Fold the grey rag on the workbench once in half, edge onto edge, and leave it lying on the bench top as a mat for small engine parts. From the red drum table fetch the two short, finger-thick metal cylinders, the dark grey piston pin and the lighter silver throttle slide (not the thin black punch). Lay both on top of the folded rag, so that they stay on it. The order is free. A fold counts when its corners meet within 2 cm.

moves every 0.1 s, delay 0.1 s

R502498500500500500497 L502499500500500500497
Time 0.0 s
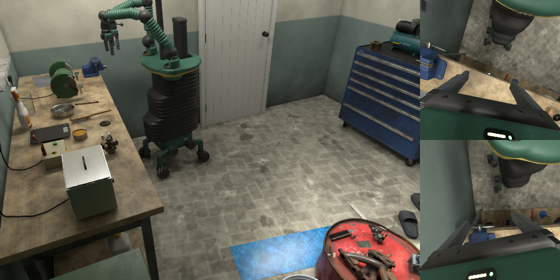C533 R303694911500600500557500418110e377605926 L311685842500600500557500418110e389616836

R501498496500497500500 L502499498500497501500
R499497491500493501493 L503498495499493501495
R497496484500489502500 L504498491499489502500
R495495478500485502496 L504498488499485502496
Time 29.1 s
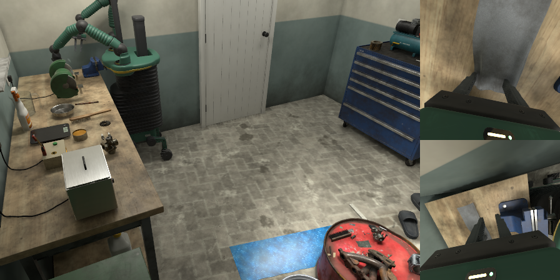C533 R219703912477596484588527539030e298606955 L203748847504600496583499556071e266636851

L504479501501500500490
L510478505500499502500
L519485510498499503474
L526491515496500504500
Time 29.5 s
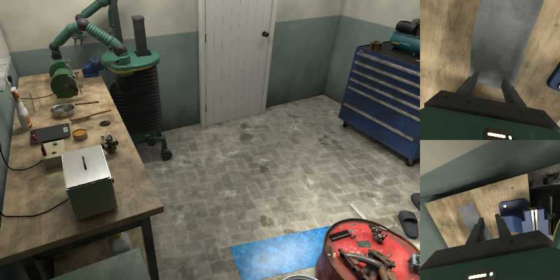C533 R219703912478596484588527539030e298606955 L205743848503600496583500557061e269632851

L528497517496500504489
L525499514497499503500
L519499510498499502500
L511499505
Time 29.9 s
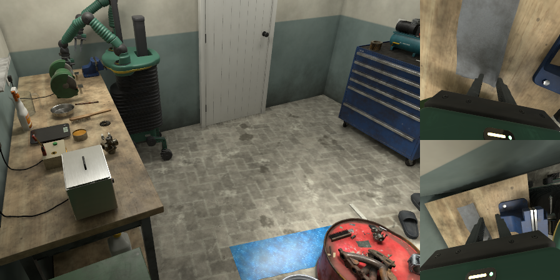C533 R219703912478596484588527539030e298606955 L215741854497600491582508557036e278623857

hold
L501499500500500500500
hold
hold
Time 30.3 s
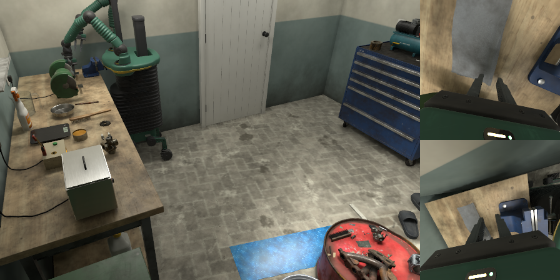C533 R219703912477596484588527539030e298606955 L218741856496599490582509557036e279622859

L501504500
L501509500
L501511499499500501500
L501510499
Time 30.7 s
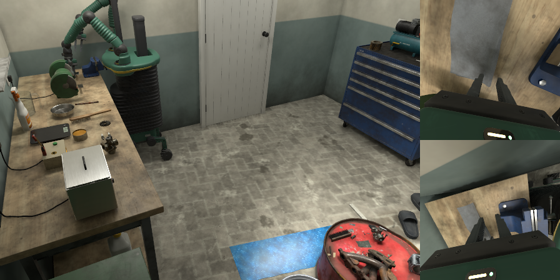C533 R219703912477596484588527539030e298606955 L218743856496599490582509557036e278623859

L501508500
L501506500500501500495
L502502501
L503500501500500501495
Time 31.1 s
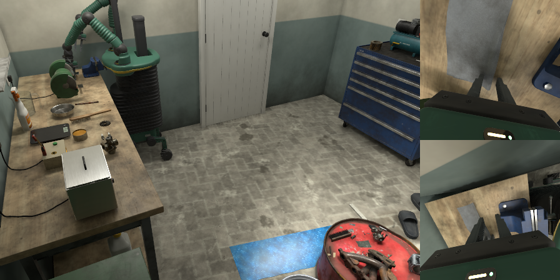C533 R219703912477596484588527539030e298606955 L218747856496599489582510557031e276624859

L504499502
L505498502500500500495
L505498502
L504499502500500500495
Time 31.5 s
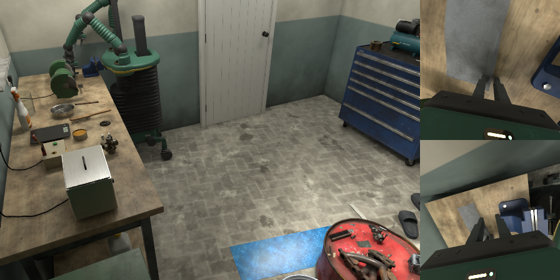C533 R219703912477596484588527539030e298606955 L218748856495599489582510556021e277624860

hold
L502499501500500500495
hold
L501499500500500500497
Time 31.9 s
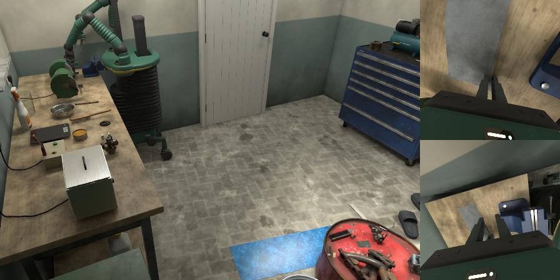C533 R219703912477596484588527539030e298606955 L219748857495599489582510556011e277623860

hold
L501499499500500500497
L501498500500500500503
L502498501
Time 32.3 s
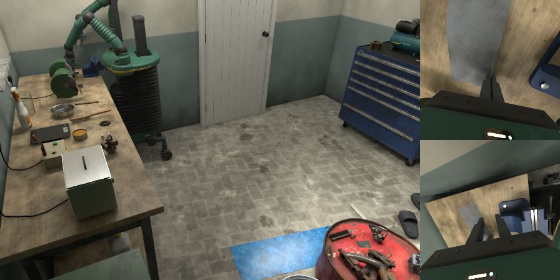C533 R219703912477596484588527539030e298606955 L219747857495599489582510556002e277623860

L504498502500500500518
L506497502
L507496503500500500508
L510494506
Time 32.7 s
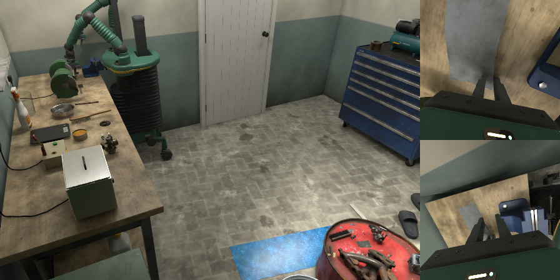C533 R219703912478596484588527539030e298606955 L221747858495599489582510556022e278623861

L513491508
L514481506
L514471503
L514464502
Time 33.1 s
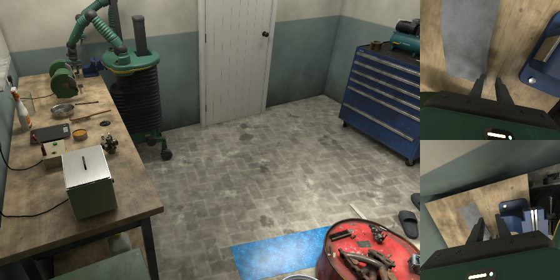C533 R219703912478596484588527539030e298606955 L225743861495599489582510557029e283619862

L514461501500500500500
L516456502497503502500
L518452504493507504500
L519450506492509505500
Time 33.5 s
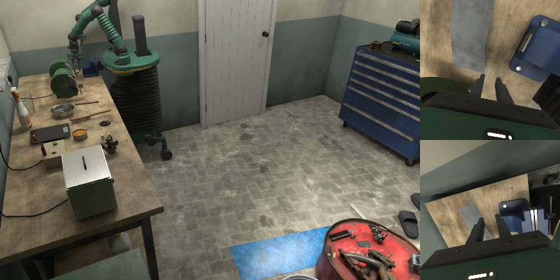C533 R219703912478596484588527539030e298606955 L231727861493599488583513555029e297611862

L519451506492509505500
L516459505493508504500
L512469503494506503500
L506483502
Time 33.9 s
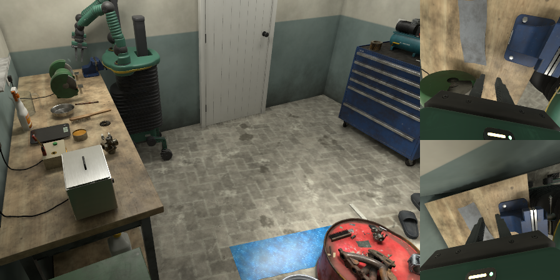C533 R219703912478596484588527539030e298606955 L238707864483596478587525542029e317606862

L502494501
hold
hold
hold
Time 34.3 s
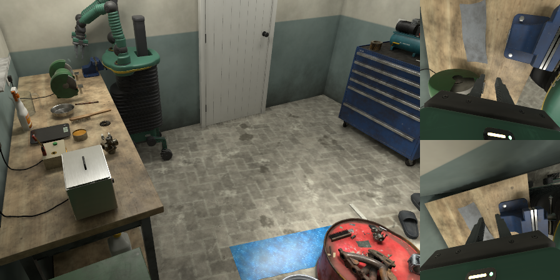C533 R219703912477596484588527539030e298606955 L239703864482595476588527539029e321605862

L502498500 B497503502
B491507506
B485512510
B479517514
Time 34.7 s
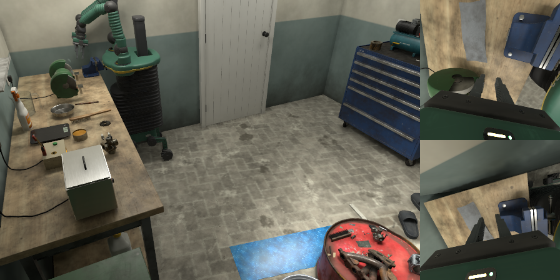C533 R220704911478596484588527540030e300606954 L241703864482595476588526540029e323605862

L505498497 B472521518
B466525522
B462529525
B457532528
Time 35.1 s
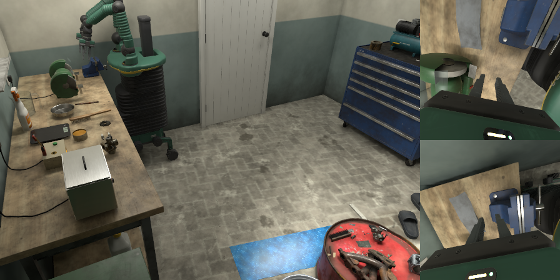C533 R235703901479596483585527545030e312606949 L258703856484595475586526545029e340605858

B453535530
B450537533
B447539535
B445541536
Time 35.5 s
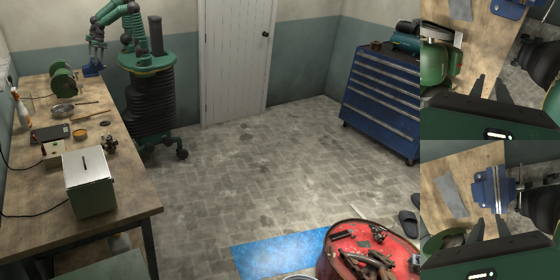C533 R261703888480596481581527552030e333606943 L289703844486595474581526552029e370605854

B444542536
B444542536
B444541536
B445540536
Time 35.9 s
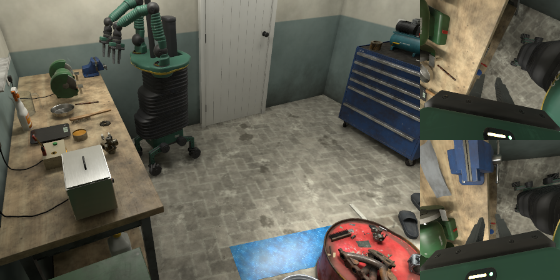C533 R294703874482596479575527561030e359606937 L327703834489595472575527561029e406605854

B447539535
B450538533
B453535531
B457532528
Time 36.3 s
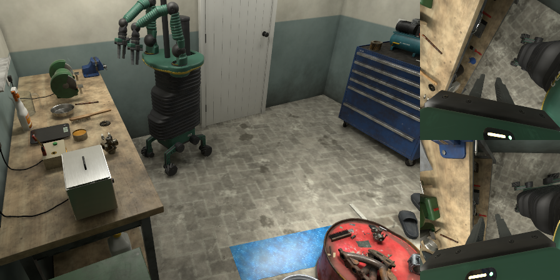C533 R327703865484596477568527569030e385606935 L364703829492595471568527569029e440605857

B462529525
B467526522
B472521518
B478517514
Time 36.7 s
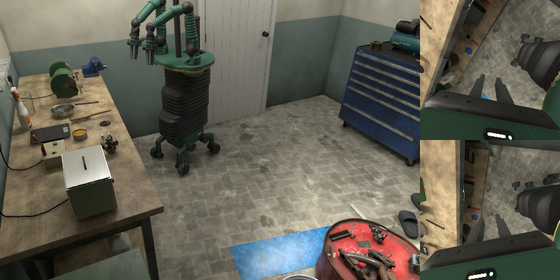C533 R350703861486596476562527573030e404606935 L389703828493595471563527573029e465605861

B484512511
B490507507
hold
hold
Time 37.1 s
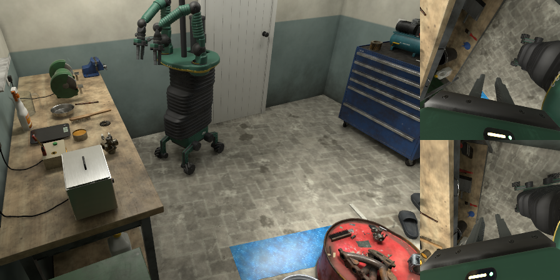C533 R363703860487596476559527576030e412606935 L403703828495595470560527576029e475605864

hold
hold
hold
hold
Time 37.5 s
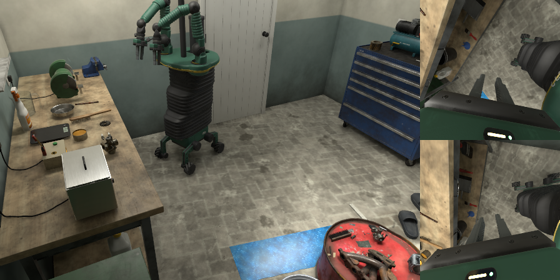C533 R362703860487596476559527576030e412606935 L402703828495595470560527576029e475605864

hold
hold
hold
hold
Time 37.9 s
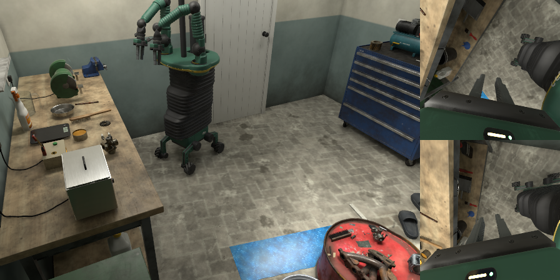C533 R363703860487596476559527576030e412606935 L403703828495595470560527576029e476605864

hold
B501501500
B502503502
B504506504
B507509505
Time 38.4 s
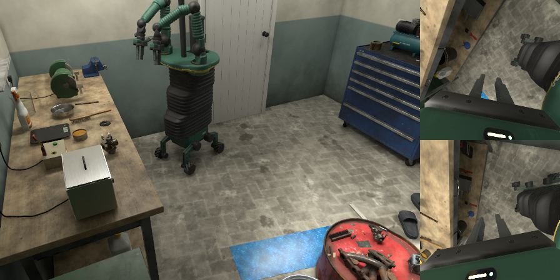C533 R363703860487596476559527576030e412606934 L403703828495595470559527576029e476605863

B510512507
B512514509
B514517511
B516520513
